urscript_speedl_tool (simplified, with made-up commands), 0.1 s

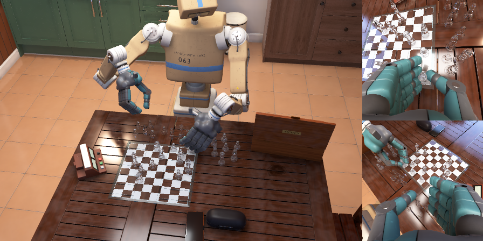R -219 1149 1417, 37 79 -49, -80 1 -59, 33, tips 0 -31 181, 43 28 184, 14 28 184, -14 28 184, -43 28 184. L 22 1296 1313, -57 81 -13, 6 20 98, 9, tips 0 22 180, 43 -13 184, 14 -13 184, -14 -13 184, -43 -13 184. Camera 1353, -1 66 75, 100 2 0

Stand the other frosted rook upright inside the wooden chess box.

right: speedl(in_tool([0.000, 0.000, 0.000, 0.00, 0.00, 0.00]), a=5)
right: rq_move(201)
right: set_thumb([0.000, 0.000, 0.000])
right: set_index([0.000, 0.000, 0.000])
right: set_middle([0.000, 0.000, 0.000])
right: set_ring([0.000, 0.000, 0.000])
right: set_little([0.000, 0.000, 0.000])
left: speedl(in_tool([0.000, 0.000, 0.000, 0.00, 0.00, 0.00]), a=5)
left: rq_move(255)
left: set_thumb([0.000, 0.000, 0.000])
left: set_index([0.000, 0.000, 0.000])
left: set_middle([0.000, 0.000, 0.000])
left: set_ring([0.000, 0.000, 0.000])
left: set_little([0.000, 0.000, 0.000])
